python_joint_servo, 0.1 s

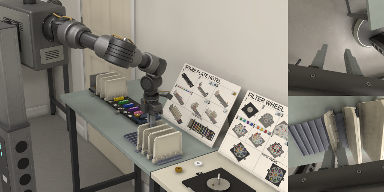R joints 97 94 -123 110 -65 -10 -65, 276 -590 105, 0 -1 -100, -18 -98 1, 7. L joints 108 61 -122 127 -72 -2 -70, 394 391 198, 0 0 -100, -68 -73 0, 40. Torso joints 872. Base. Camera -912 -1887 947, 62 70 -37, 75 -66 0
right.servo_j([1.692, 1.640, -2.151, 1.927, -1.142, -0.169, -1.140])
right.gripper.move(0.007)
left.servo_j([1.883, 1.058, -2.123, 2.214, -1.260, -0.041, -1.217])
left.gripper.move(0.040)
torso.move(0.872)
base.move(0.000, 0.000, 0.000)

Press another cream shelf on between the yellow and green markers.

right.servo_j([1.692, 1.641, -2.150, 1.928, -1.143, -0.170, -1.139])
right.gripper.move(0.000)
